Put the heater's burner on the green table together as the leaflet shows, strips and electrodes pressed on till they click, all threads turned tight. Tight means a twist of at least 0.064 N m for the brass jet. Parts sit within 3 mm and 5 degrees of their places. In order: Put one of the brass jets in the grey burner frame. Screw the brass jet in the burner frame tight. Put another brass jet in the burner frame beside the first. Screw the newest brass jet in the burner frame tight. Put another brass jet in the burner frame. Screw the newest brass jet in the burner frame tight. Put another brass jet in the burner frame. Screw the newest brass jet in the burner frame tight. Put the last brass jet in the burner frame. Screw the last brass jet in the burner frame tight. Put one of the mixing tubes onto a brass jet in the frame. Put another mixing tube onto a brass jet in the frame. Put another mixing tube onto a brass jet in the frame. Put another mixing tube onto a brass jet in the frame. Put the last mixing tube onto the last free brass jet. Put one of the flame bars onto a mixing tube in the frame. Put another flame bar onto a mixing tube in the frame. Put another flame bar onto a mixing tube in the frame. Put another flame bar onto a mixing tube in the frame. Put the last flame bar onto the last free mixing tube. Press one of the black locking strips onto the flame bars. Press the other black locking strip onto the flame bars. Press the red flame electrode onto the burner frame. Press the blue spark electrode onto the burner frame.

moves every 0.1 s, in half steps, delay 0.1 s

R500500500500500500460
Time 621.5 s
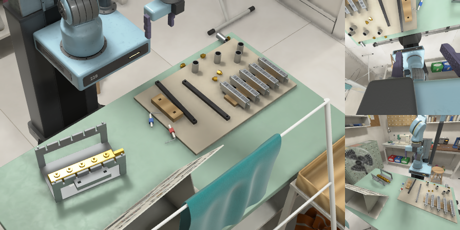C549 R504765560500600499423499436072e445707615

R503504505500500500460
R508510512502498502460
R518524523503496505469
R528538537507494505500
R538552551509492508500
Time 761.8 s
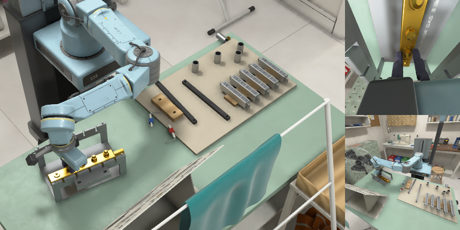C549 R433833487500600500578500437020e486792548

R497500491500388500500
R500498490500386500500
R502498490500386500500e483452505
R504500490500388500500e483456505
R505500493500388500500e481454505
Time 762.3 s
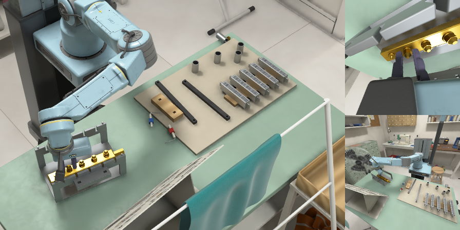C549 R432833485500600500592500538020e483778549

R509498493500386500500e481452507
R509500495500388500500e478454509
R509500497500388500500e476456508
R508500499500386500500e476456508
R512500502500386500500e476456510
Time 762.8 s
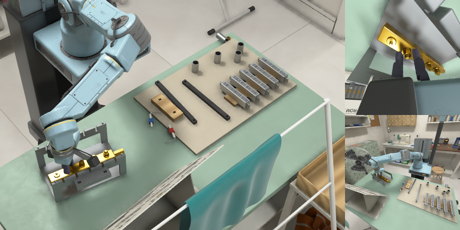C549 R434833483500600500510500599020e477766551

R510500504500388500500e474458510
R507500507500388500500
R507498507500388502500
R505498509500386502500
R505500509500388500500
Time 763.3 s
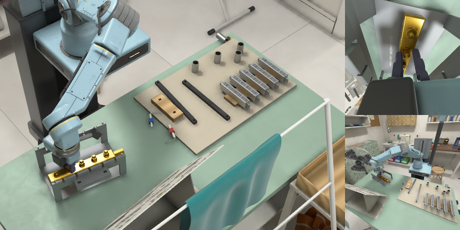C549 R436833484500600500417500556020e469754554

R500500510500388500500e464468508
R498500510500388500500e464472506
R498500510500388500500e461474506
R495500507500388500500e457474505
R493500507500390500500e457478505
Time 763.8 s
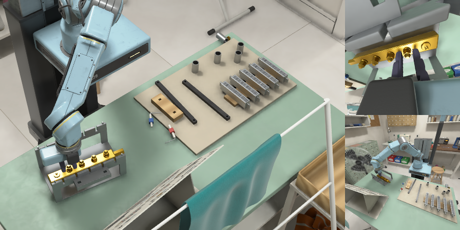C549 R437833487500600500412500452020e458745556

R493498505500388500500
R491500505500388500500
R491500503500390500500
R492500501500398500500
R494498499500422498500
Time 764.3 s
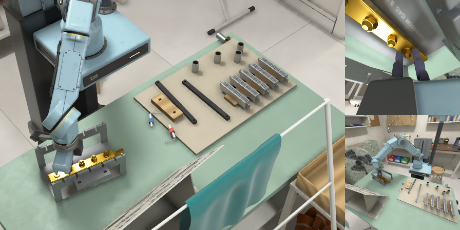C549 R435833488499600500499500400020e445740556

R494500499500452498500
R499500496500478500500
R503500492500494500480
hold
hold
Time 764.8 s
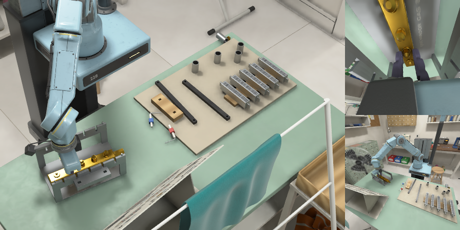C549 R434833487500600500540500409019e440740556

hold
hold
hold
R500500502500500500500
hold
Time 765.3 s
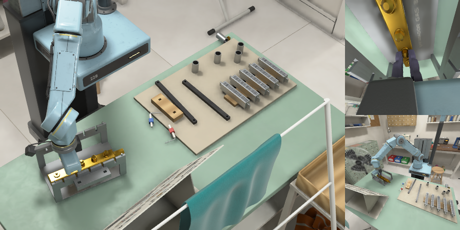C549 R434833487500600500540500408012e440740556

hold
R500500502500516500500e514502500
R502500502500538500500
R504500501500568500500
R504502501500594500500
R504502501500608502500
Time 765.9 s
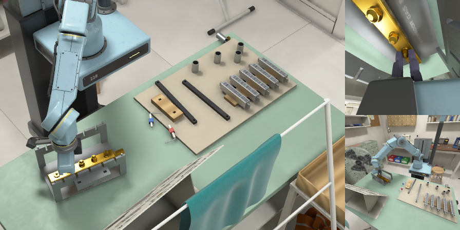C549 R435833487500600500503500400012e444740556

R504502499500612500500
R504502499500614500500e551518496
R503502496502612500500
R503500496502614500500
R501500496502616500500
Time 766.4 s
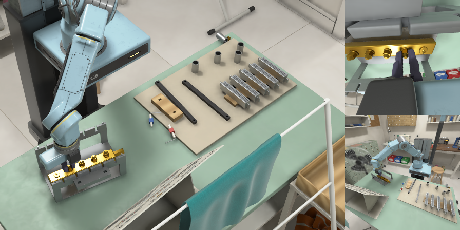C549 R436833486500600500414500450012e456744556

R499500496502612500500
R499500496502612500500e544536493
R497500495502612500500
R497500495502614500500
R494500497502614500500
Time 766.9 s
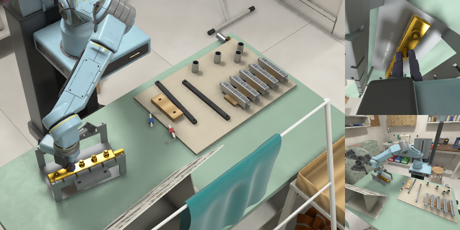C549 R436833485500600500415501553012e467752554

R494500497500612500500e536544490
R492500499500612500500
R492500499502612500500
R492500501502614500500
R494500501500614502500e528550491
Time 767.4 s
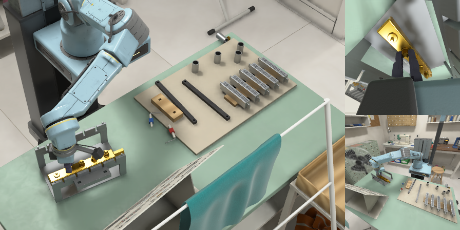C549 R435833484501600500506500600012e476763552

R493500503500614502500
R493500505500614500500
R495500505500612500500e521552493
R495500505500612500500
R497500506500612500500
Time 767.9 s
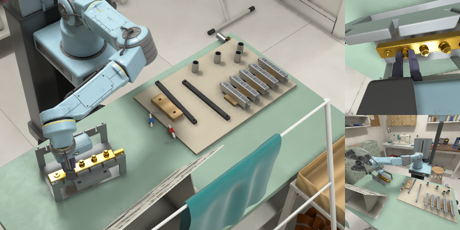C549 R433833485500600500591500541012e483777550

R499500506500612500500e515554494
R499500506500614500500
R501500506500614500500
R501500504500610502500
R503500505500604502500e501554492
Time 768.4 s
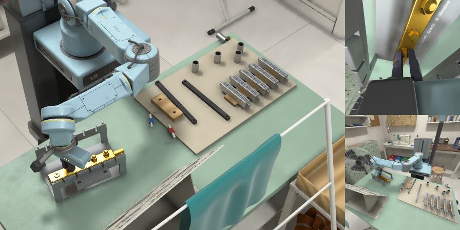C549 R433833486501600500579499439012e486791548

R502500502500578500500
R502500502500550500500
R500500500500524500500
R500500500500508500500
hold
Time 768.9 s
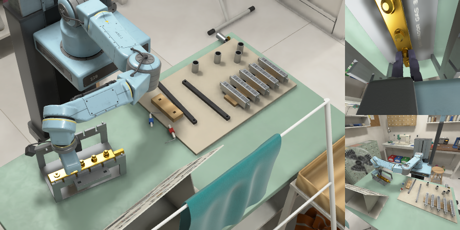C549 R434833487500600500539499408012e487799547

hold
R498500500500500500510
R498500500500500500508
hold
hold
R500494502
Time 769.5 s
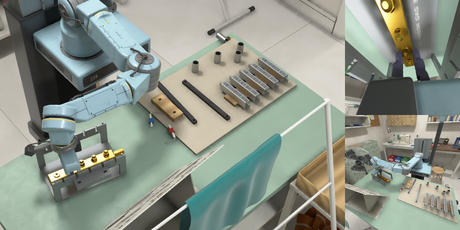C549 R434833487500600500538500408020e487799547

R499484506
R499462506
R500438502
R508422512500490500500
R521416530502472498500
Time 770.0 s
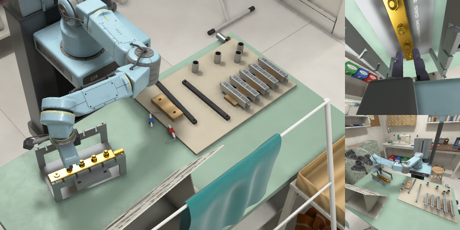C549 R434825488500600500539499408020e486792548

R542436554503450496510
R558474577505430495500
R570502589507418495500
R573510594507412495500e564444590
R571508595509412497500e557448593
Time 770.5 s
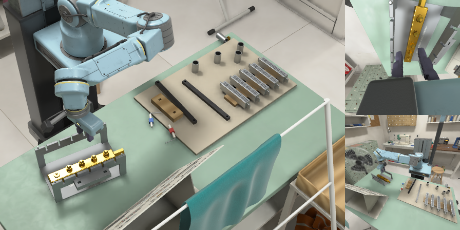C549 R446813504503600503579499439030e498771564

R573510596511412498500
R571510593510414500500
R571510593510414500500
R573508594510412502500
R570508591508414503500
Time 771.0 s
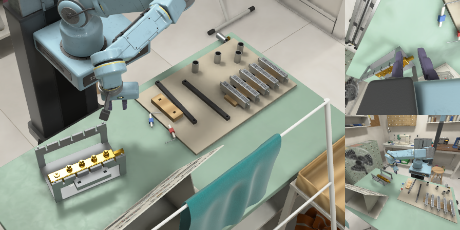C549 R466816529498599513599499517030e511757591

R573510594507414505500
R573510596507414507500
R571508593507414507500
R571508593507414507500
R570508591505416509500
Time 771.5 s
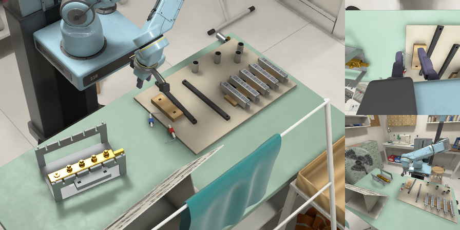C549 R486818554483598511554500584030e515748625

R570508591503416509500
R570508591501414508500e471492621
R572508591499414508500
R571510593499414508500
R568508591497416508500
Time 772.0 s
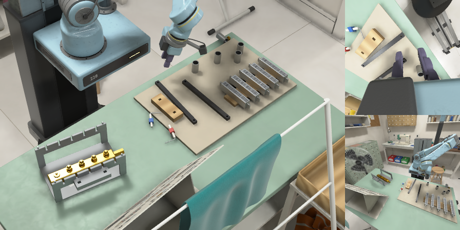C549 R506820579472596493475500597030e508744659

R570508593495414507500
R571508593495414507500
R572508591493414505500
R573508594493414503500
R571508593491416503500
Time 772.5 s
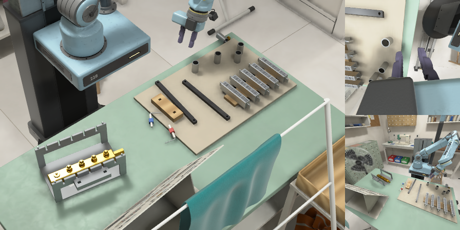C549 R525823604482593468412499547030e493741683

R570508591492416501500
R570508593492414499500
R568508589492416497500
R565514584492422497500
R553524568494438497500
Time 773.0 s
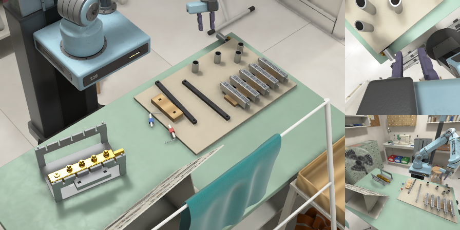C549 R545825629514590458405499468030e480737690

R537532545496456497500
R517532519498480498500
R502522502500496498500
R498510498502500500500
hold
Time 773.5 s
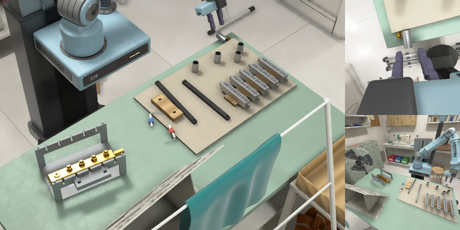C549 R553832640529588463422499438030e481737689

R500500500500500500500
R500500500
hold
hold
hold
R503508496
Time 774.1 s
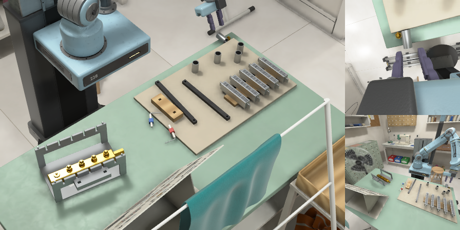C549 R553832640529588463422500438030e481737688

R507518493
R513532486
R513540484
R511534486
R508522489
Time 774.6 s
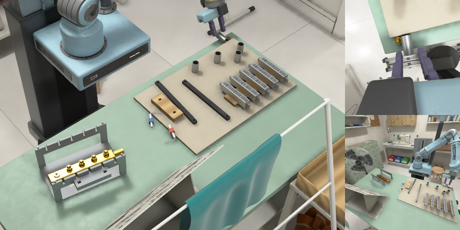C549 R555838637529588463422499438030e487740686

R503510494
hold
R498500500
R498500500500500500470
hold
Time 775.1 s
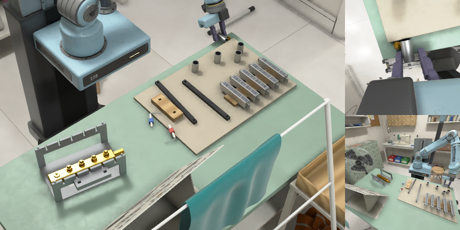C549 R556841635529588463422500438030e490741685

hold
hold
hold
hold
hold
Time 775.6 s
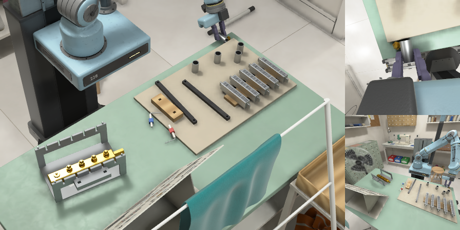C549 R556841635529588463422500438021e490741685

hold
R500488500
R498474500
R495456495504504503500
R492446485509508508500
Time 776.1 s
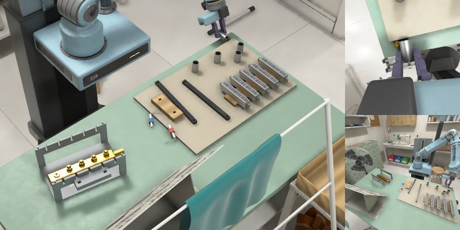C549 R556837635529589463422500438021e488739685

R490448466524518516500e499462445
R485456445538530525500e523466415
R485468433548536526500e539474399
R485476433553538525500
R485478431555538521500
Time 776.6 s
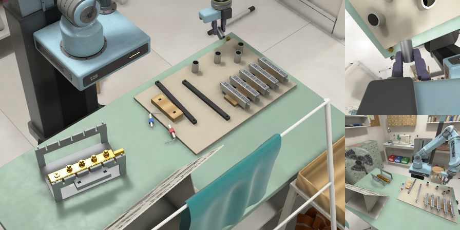C549 R552825623506599489409501459021e490731669

R484480428558538518500
R484478428558540514500
R485480431559538510500
R484480428562540504500
R484482426563540500500
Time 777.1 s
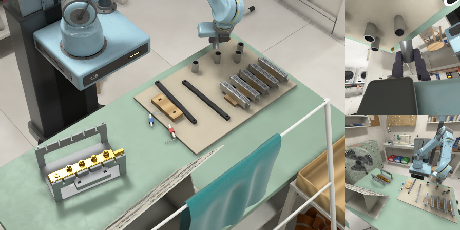C549 R547820605498591541400500494021e499730636

R484492426562540494500e511528376
R484510426561542490500e508540378
R486536437551536488500e513550389
R489560456536524490500e519556412
R493562479521514495500
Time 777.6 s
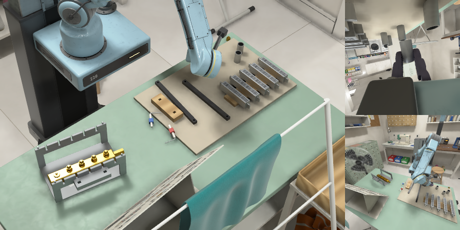C549 R543823586525558577404501530021e502738604

R497542491
R498522498
R500508500
hold
hold
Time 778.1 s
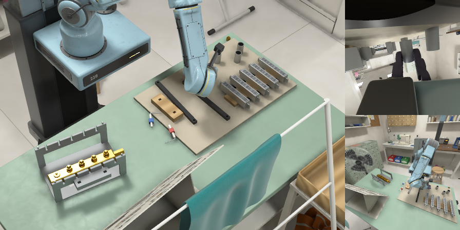C549 R542831584528553580406501533021e505746596

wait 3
R500506500
R500512500
R500516500
R500514500
hold
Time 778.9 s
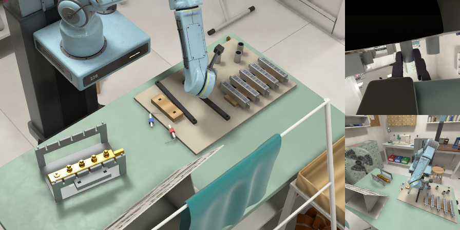C549 R542833585528553580406500533021e506747596

R500502500498500498510
R500502500498500498509
hold
hold
hold
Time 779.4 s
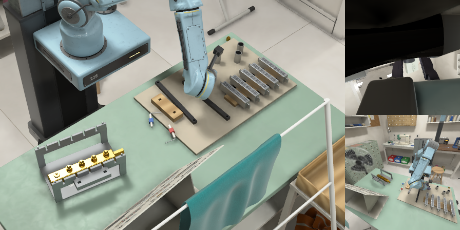C549 R542834585529554579406501533030e506748596

hold
R499494492
R497486479500500502500
R492474464498498502500
R488464463493494503492
R503470509479478507500
R524480563462462508500
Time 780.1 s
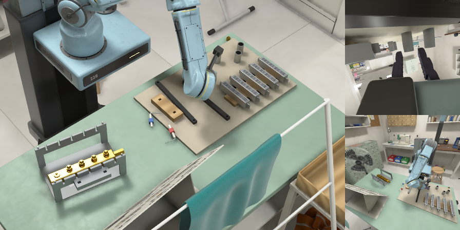C549 R541829578526556579405501531030e503746593

R536488597452456506500e519466629
R535492603451456504500e513470638
R537494606451454500500e501474636
R537492606450454496500
R537492604451456492500
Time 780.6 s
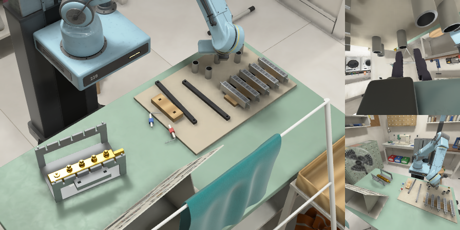C549 R549825601496585553400501491022e506737625

R537494604451454488500
R538500602454456482500
R534508597459458481500
R524530573470468485500
R517550543482480489500
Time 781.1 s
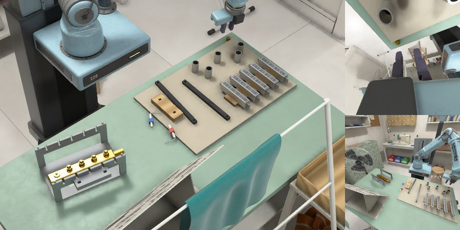C549 R560825629495599509413500451022e499734656

R509546520491492494500e509522532
R501530508496498497500e509516518
R500514500e505506505
Re502502500
hold
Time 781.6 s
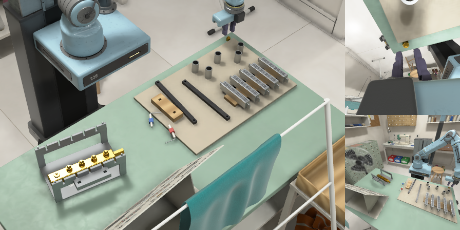C549 R562834635500600500418500443022e501738664

hold
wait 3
R500506500
R500514500
R500526500
R500532500
